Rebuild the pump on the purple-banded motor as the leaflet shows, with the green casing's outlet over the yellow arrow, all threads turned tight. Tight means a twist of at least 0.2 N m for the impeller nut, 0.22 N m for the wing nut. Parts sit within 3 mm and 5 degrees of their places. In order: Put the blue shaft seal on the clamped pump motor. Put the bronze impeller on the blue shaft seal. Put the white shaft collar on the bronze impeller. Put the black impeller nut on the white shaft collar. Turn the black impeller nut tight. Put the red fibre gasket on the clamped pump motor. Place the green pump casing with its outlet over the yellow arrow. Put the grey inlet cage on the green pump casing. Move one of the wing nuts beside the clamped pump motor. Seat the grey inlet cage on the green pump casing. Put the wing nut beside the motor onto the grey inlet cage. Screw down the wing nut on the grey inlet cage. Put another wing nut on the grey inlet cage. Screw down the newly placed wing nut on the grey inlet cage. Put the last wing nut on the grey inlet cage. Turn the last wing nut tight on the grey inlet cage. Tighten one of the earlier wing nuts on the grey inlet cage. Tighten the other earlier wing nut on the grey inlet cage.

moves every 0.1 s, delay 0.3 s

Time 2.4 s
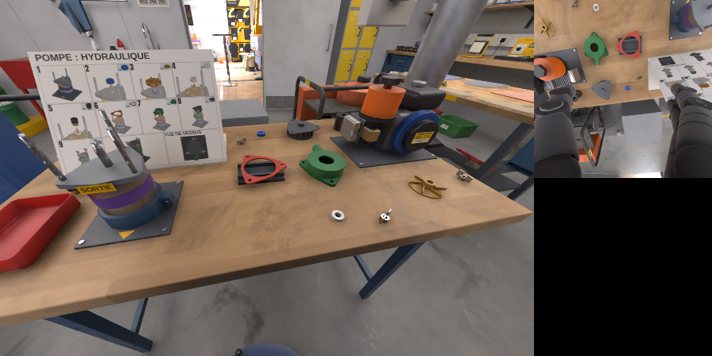C538 R501477369499600500400499499152t500408677i515590678m485590678e541419263

R499499499
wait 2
Re507498505
Re511496508
R499500499e513496509
Re514496510
Re517494511
Re519493512
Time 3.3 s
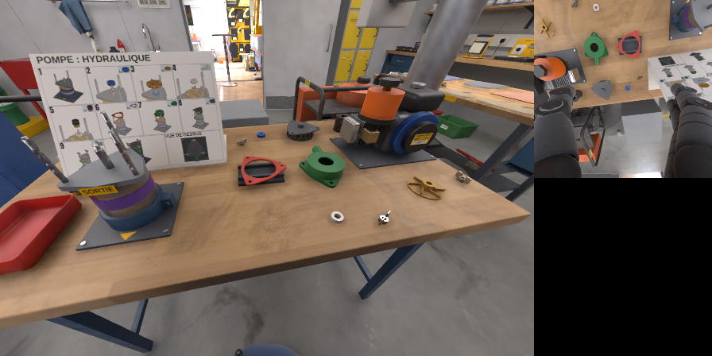C538 R501478369499600500400499499152t500408677i515590678m485590678e544419264

Re521493513
Re522493514
Re522492514
Re522492514
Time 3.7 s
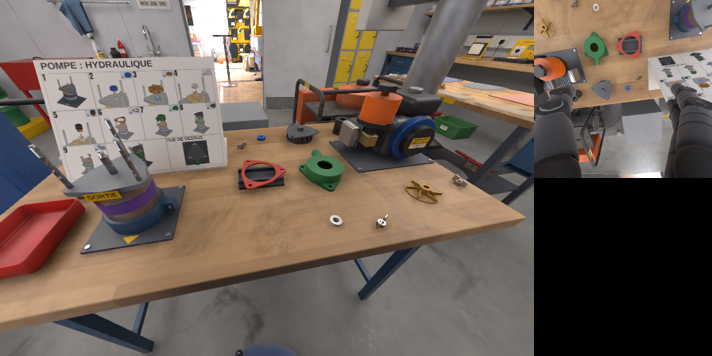C538 R501482369499600500400499500152t500408677i515590678m485590678e551420268

Re523492515
Re523491515
R499499498e523490515
Re522490516
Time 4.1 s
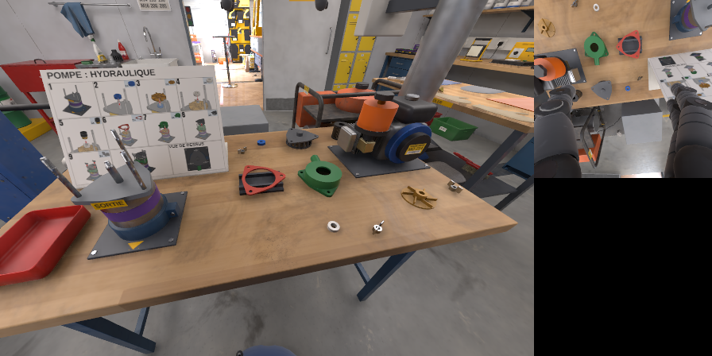C538 R501487369500600500400500500152t500408677i515590678m485590678e560422273

Re521490515
Re520490515
Re519489515
Re519489516
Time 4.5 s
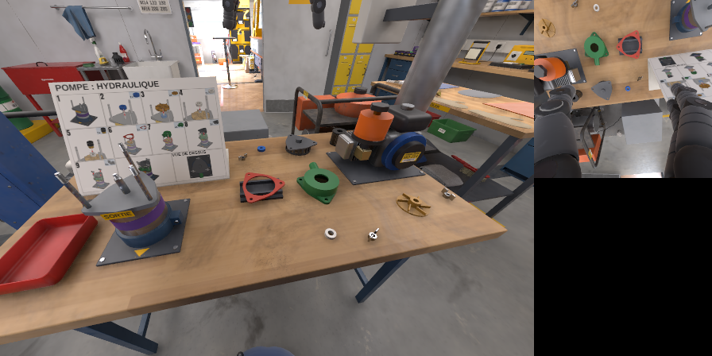C538 R501494369500600500400500500152t500408677i515590678m485590678e569424279

Re518489516
Re516489515
Re515489515
Re514489514
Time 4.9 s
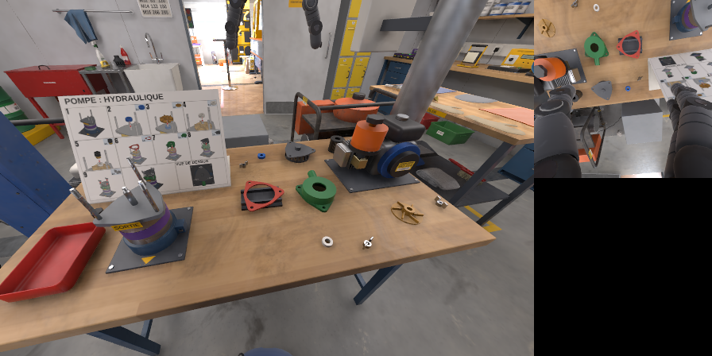C538 R501503369500600500400500500152t500408677i515590678m485590678e576428285

Re514489514
Re513489514
Re512489514
Re512490514
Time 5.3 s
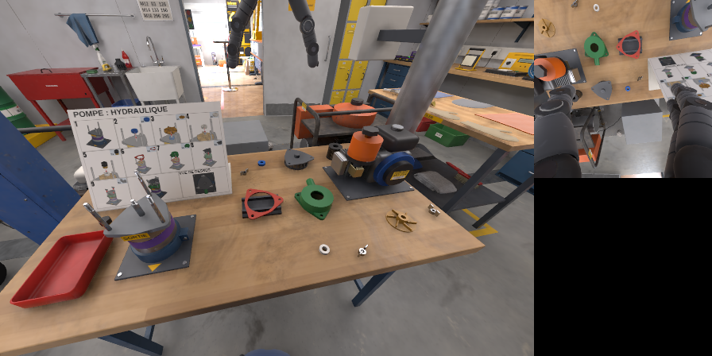C538 R501511369500600500400500500152t500408677i515590678m485590678e582431290

Re511490513
R499499498e510490512
Re509490512
R499499499e508490512
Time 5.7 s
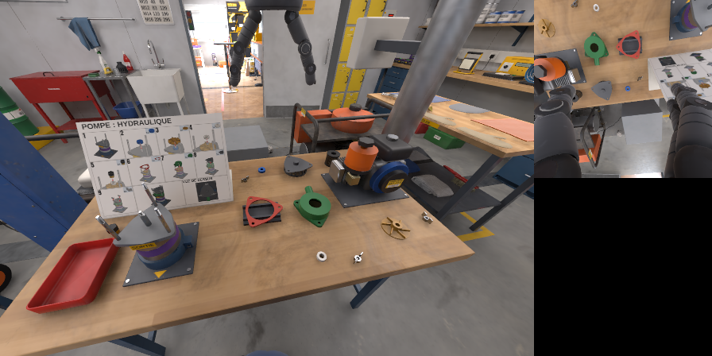C538 R501520369499600500400499500152t500408677i515590678m485590678e587435295

Re508490512
Re508490512
Re507489512
Re507489512
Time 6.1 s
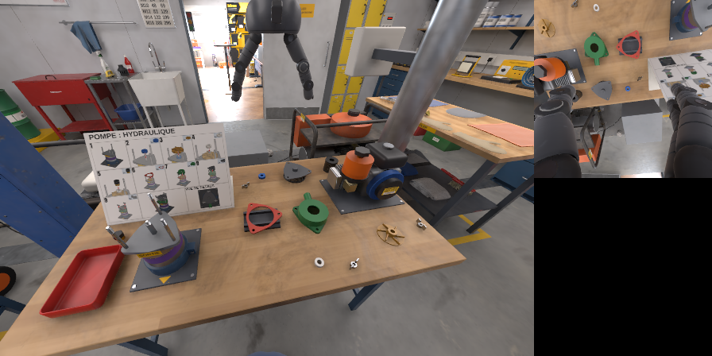C538 R501529369500600500400500500152t500408677i515590678m485590678e590439300

Re506489512
Re506490512
Re506490512
Re506490512
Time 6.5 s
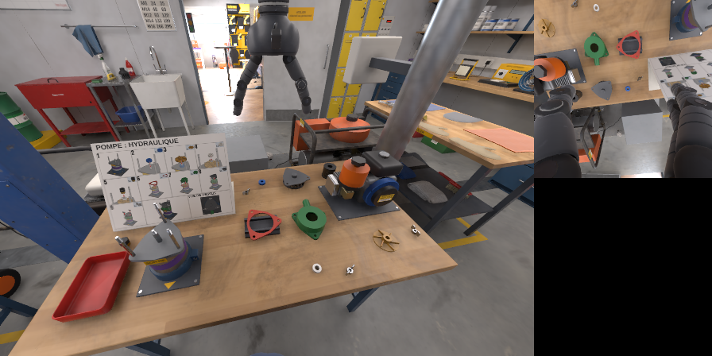C538 R501538369499600500400499500152t500408677i515590678m485590678e593442304

Re505489511
Re504489511
Re504490512
R499499498e504490512
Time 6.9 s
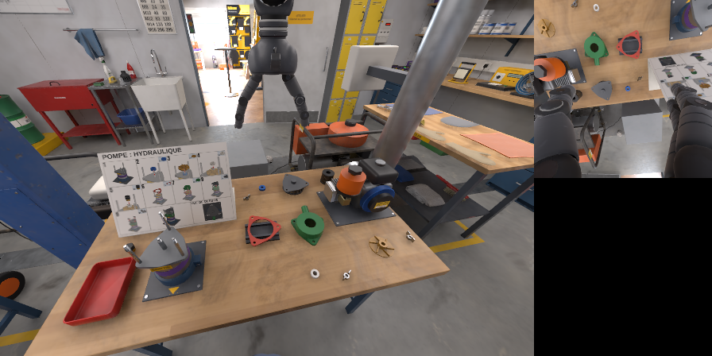C538 R501547368499600500400499500152t500408677i515590678m485590678e595446309

Re504489511
Re503489511
R499498498e503490511
Re503490511
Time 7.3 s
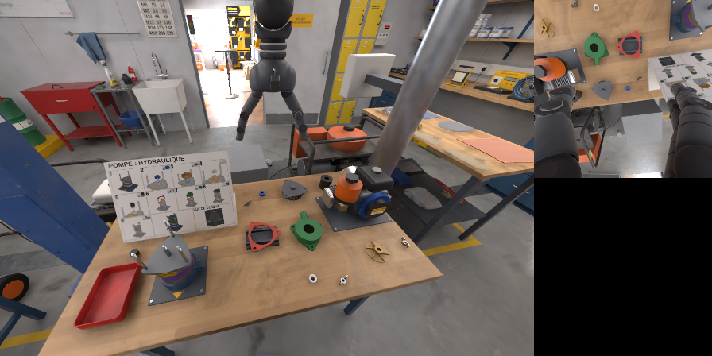C538 R501556368499600500400499500152t500408677i515590678m485590678e596450313

Re502491510
Re502492509
Re502494508
R499498499e502495508
